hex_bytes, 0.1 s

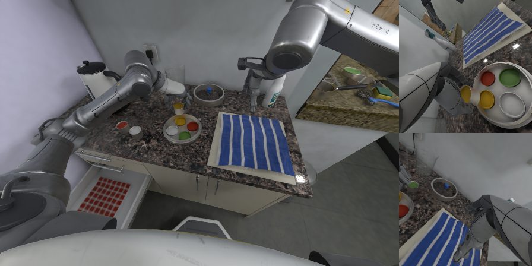R 177 292 399, 0 100 0, 13 0 99, 104, tips 9 -10 133, 25 112 135, 7 113 135, -11 113 131. L -94 395 479, -6 97 25, -98 -1 -20, 42, tips 14 -20 134, 25 -77 135, 6 -80 135, -11 -73 131. Base. Camera 1379, 0 77 63, 100 0 0

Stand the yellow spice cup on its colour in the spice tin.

8008008008008008000008008008008008008008008008008008008008177F781D800800800BC1800800800800800800800800800800800800800800800
